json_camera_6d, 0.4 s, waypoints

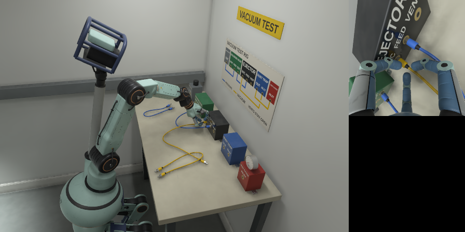R 176 37 1514, 57 64 52, -81 55 21, 22, tips 0 -20 134, 16 10 132, -16 9 133. Base. Camera 911, 2 -84 -55
{"arm": {"position": [0.176, 0.037, 1.514], "rotation": [0.150, 0.541, -0.828, -0.810, 0.547, 0.211], "gripper": 0.022, "thumb": [0.000, -0.020, 0.134], "index": [0.016, 0.010, 0.132], "middle": [-0.016, 0.009, 0.133]}, "base": [0.000, 0.000, 0.000]}

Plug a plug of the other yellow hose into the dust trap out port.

{"arm": {"position": [0.143, 0.040, 1.456], "rotation": [-0.102, 0.541, -0.835, -0.877, 0.347, 0.332], "gripper": 0.021, "thumb": [0.000, -0.019, 0.133], "index": [0.016, 0.009, 0.132], "middle": [-0.016, 0.009, 0.133]}, "base": [0.000, 0.000, 0.000]}
